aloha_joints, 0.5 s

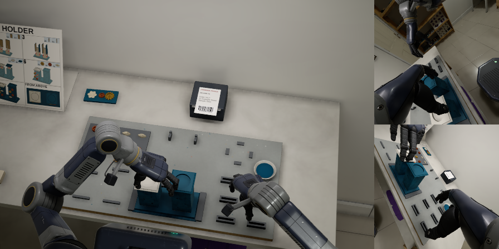R joints 66 89 -64 122 87 -80 26, 407 -174 197, 0 0 -100, 86 50 0, 83, tips 15 -2 124, 24 95 126, 7 96 125, -10 40 66, -22 39 59. L joints 33 73 -48 100 96 -100 -25, 405 74 206, 0 0 -100, 0 100 0, 82, tips 15 2 124, 24 -95 126, 6 -95 125, -10 -40 66, -21 -40 59. Torso joints 487. Base. Camera -358 -182 1621, 57 12 -81, 18 -98 -2
[0.579, 1.271, -0.843, 1.753, 1.682, -1.746, -0.443, 0.85, 0.015, 0.002, 0.124, 0.024, -0.095, 0.126, 0.006, -0.095, 0.125, -0.010, -0.040, 0.066, -0.021, -0.040, 0.059, 1.156, 1.548, -1.109, 2.133, 1.513, -1.392, 0.457, 0.86, 0.015, -0.002, 0.124, 0.024, 0.095, 0.126, 0.007, 0.096, 0.125, -0.010, 0.040, 0.066, -0.022, 0.039, 0.059, 0.487, 0.000, 0.000, 0.000]

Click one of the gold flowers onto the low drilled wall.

[0.563, 1.275, -0.851, 1.731, 1.673, -1.740, -0.448, 0.85, 0.015, 0.001, 0.124, 0.024, -0.095, 0.126, 0.006, -0.095, 0.125, -0.010, -0.040, 0.066, -0.021, -0.040, 0.059, 1.161, 1.536, -1.120, 2.115, 1.509, -1.386, 0.434, 0.86, 0.015, -0.002, 0.124, 0.024, 0.096, 0.126, 0.007, 0.096, 0.125, -0.010, 0.040, 0.066, -0.021, 0.039, 0.059, 0.487, -0.049, 0.059, 0.003]
